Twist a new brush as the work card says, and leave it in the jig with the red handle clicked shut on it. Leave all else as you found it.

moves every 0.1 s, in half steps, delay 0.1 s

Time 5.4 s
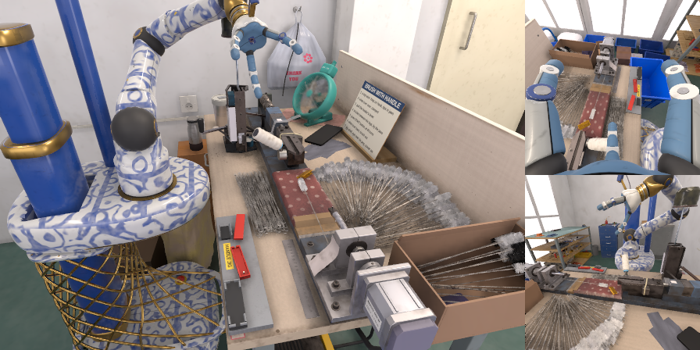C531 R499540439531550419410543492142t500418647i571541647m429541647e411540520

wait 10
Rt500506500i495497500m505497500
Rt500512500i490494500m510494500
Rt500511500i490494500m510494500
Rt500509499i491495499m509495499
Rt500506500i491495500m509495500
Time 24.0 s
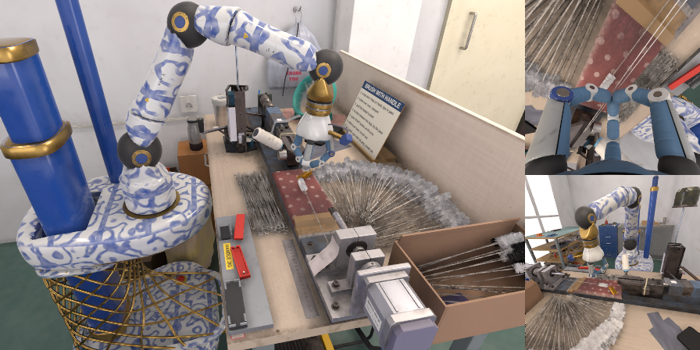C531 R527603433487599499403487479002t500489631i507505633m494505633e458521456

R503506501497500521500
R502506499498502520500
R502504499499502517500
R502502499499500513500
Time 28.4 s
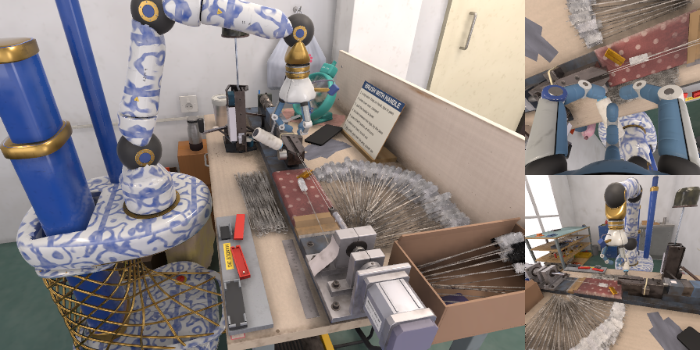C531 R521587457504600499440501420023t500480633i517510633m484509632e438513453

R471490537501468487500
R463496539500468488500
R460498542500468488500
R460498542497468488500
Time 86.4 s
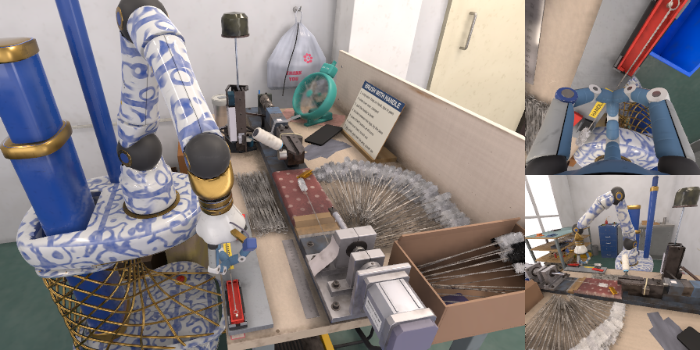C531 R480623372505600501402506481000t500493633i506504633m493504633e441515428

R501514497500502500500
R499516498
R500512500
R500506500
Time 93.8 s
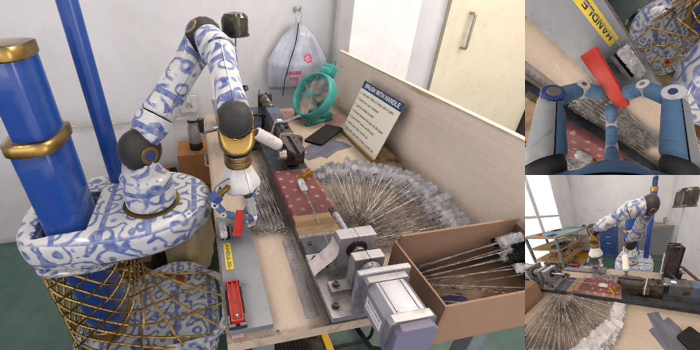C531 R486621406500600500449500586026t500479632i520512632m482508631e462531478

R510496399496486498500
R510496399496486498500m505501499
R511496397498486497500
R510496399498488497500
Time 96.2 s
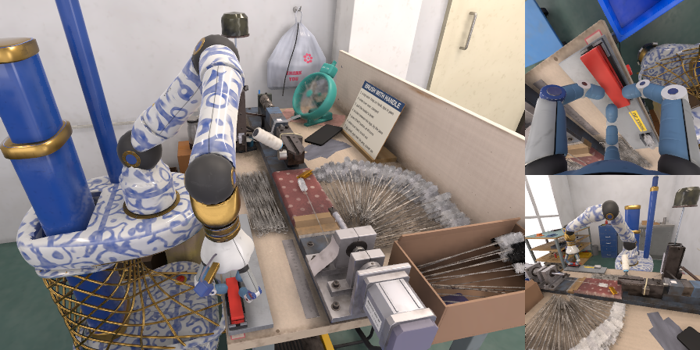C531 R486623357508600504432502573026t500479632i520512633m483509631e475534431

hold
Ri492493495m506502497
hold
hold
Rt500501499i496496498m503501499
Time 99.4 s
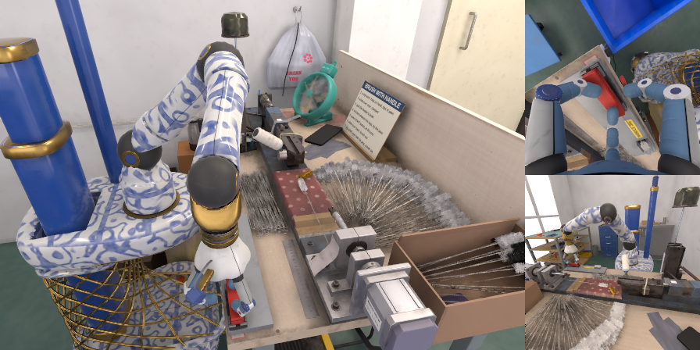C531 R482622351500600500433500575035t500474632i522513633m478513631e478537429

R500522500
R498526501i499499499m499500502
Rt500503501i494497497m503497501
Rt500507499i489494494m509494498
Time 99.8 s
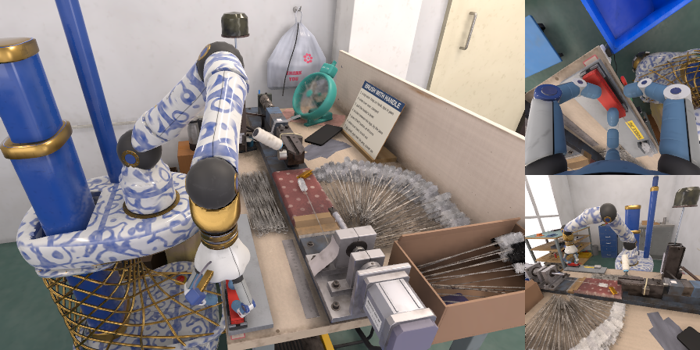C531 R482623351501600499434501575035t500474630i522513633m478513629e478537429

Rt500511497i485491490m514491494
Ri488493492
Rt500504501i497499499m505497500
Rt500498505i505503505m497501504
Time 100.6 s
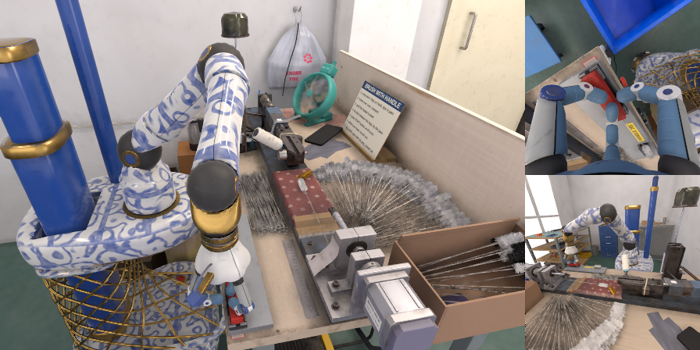C531 R482624351501600499434501575014t500483626i515508629m489506625e478538429

R497458502499500498500t500474517i520512513m475515517e492488514
R493450504495500496500t500476511i519511511m479512512e484478524
R484448512487500491500t500487504
R476448518482500486500
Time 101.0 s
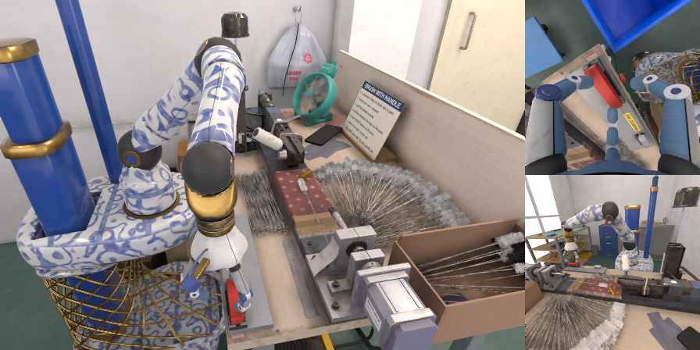C531 R481616351502600498434503575066t500458646i535520644m465520645e475535432

R472448520479500482500t500499500
R472450520478500481500m499501500
R476460518483500485500
R482472513489500490500
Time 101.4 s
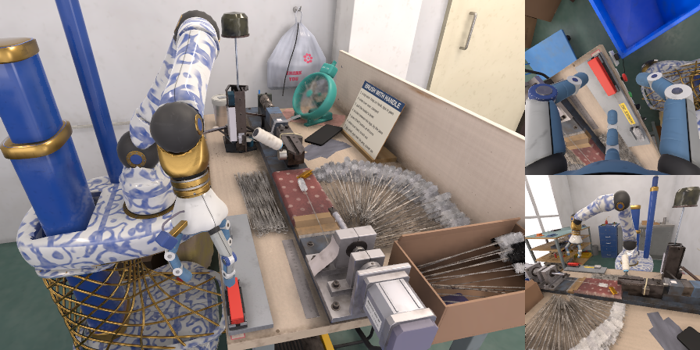C531 R476606355513598484435521573077t500453647i540523647m460523647e462522445

R492486505492502495500
hold
hold
hold
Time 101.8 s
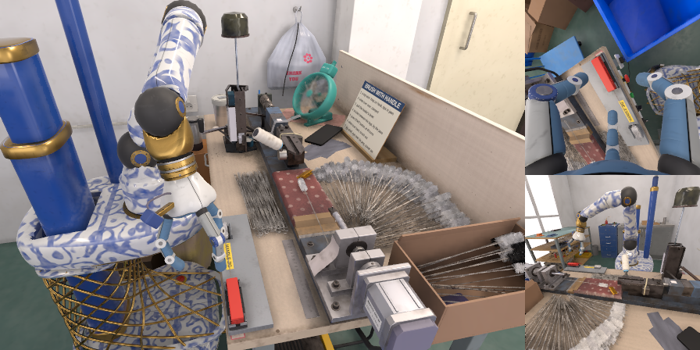C531 R473601357520595476438532572078t500453647i540523647m459524647e456519450

hold
hold
hold
hold
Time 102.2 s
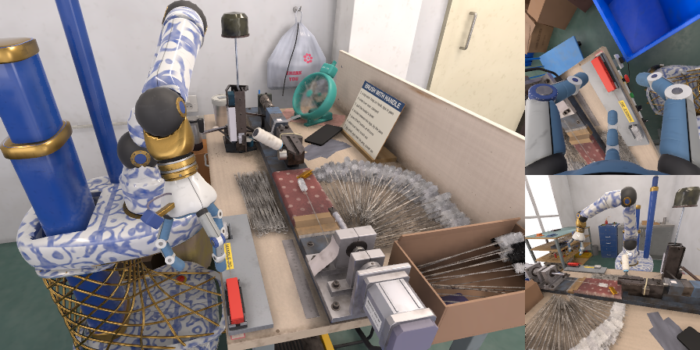C531 R474601357520595476438531572078t500453647i540523647m459524647e456520450

hold
hold
hold
hold
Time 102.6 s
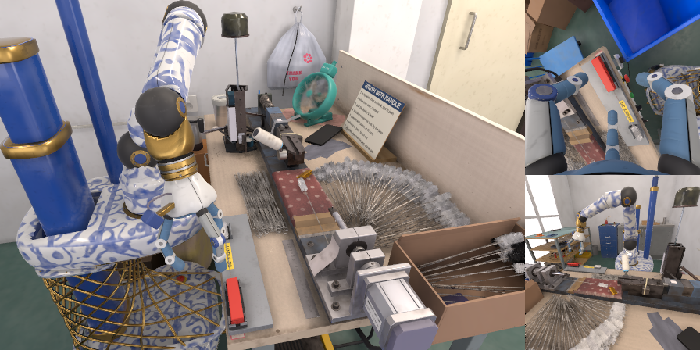C531 R474601357520595476438531572078t500453647i540523647m459524647e456520450

done
